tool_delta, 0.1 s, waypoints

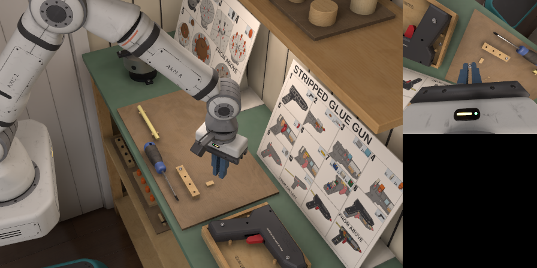R 44 926 834, -1 100 0, -85 -1 53, 7. Base. Camera 1035, 0 69 72, 100 0 0

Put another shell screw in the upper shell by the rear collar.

R500443500501500500493 B499500500
